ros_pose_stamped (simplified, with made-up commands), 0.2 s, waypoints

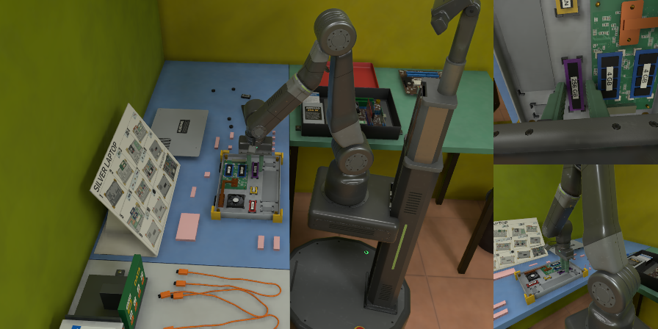R 376 35 28, 0 0 -100, 98 18 0, 27. Base. Camera 95 1314 1151, 18 -74 -65, -97 -24 0
pose: {position: {x: 0.3759, y: 0.0349, z: 0.0283}, orientation: {x: 0.640, y: 0.768, z: 0.002, w: 0.000}}
gripper: {position: 0.0268}
base: {forward: 0.0000, left: 0.0000, turn_left: 0.000}

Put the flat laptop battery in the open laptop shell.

pose: {position: {x: 0.3761, y: 0.0330, z: 0.0408}, orientation: {x: 0.640, y: 0.768, z: 0.002, w: 0.000}}
base: {forward: -0.0002, left: 0.0001, turn_left: 0.000}
